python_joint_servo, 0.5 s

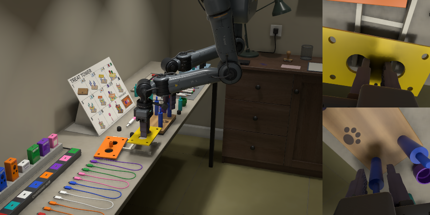R joints -5 5 -43 92 -1 -84 -16, 290 -10 85, -1 0 -100, 87 -50 -1, 36. L joints -19 -6 14 101 5 -81 -19, 297 316 77, 0 0 -100, 3 -100 0, 22. Torso joints 638. Base. Camera -352 2002 926, 30 -88 -37, -95 -32 0
right.servo_j([-0.096, 0.083, -0.742, 1.598, -0.015, -1.474, -0.287])
right.gripper.move(0.036)
left.servo_j([-0.332, -0.101, 0.241, 1.765, 0.096, -1.418, -0.327])
left.gripper.move(0.022)
torso.move(0.638)
base.move(0.000, 0.000, 0.000)

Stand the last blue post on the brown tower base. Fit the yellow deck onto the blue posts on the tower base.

right.servo_j([-0.119, 0.098, -0.726, 1.756, -0.023, -1.606, -0.293])
left.servo_j([-0.374, -0.063, 0.138, 1.897, 0.138, -1.517, -0.261])
left.gripper.move(0.016)
